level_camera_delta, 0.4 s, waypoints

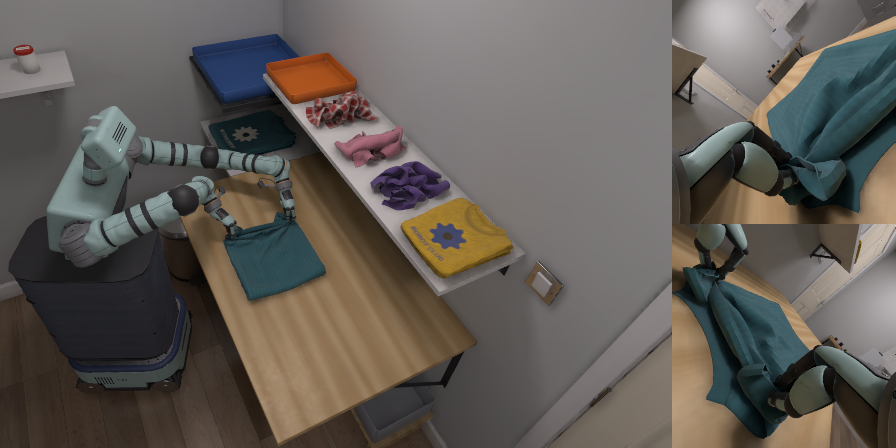R -289 1291 1167, 15 98 -13, 74 -20 -64, 0, tips 13 28 105, 18 41 105, 3 38 105. L -89 1291 1261, 9 98 -18, -45 20 87, 0, tips 12 -27 104, 18 -38 104, 3 -39 106. Base. Camera 1330, 5 72 69, 100 -7 0

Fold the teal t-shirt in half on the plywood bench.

R501509498499500499501t503530485i497481489m501490494 L501509499500500500500t504470487i496518490m502511494 B500500500
